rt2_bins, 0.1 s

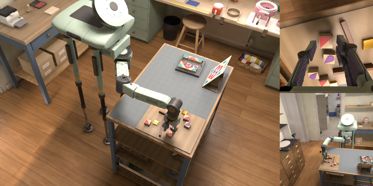R 773 -311 75, 0 1 -100, -98 19 0, 44. Base. Camera 1055 -1203 1455, -32 57 -75, 86 51 2

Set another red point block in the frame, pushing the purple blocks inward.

0 128 128 128 128 128 128 162 128 128 128
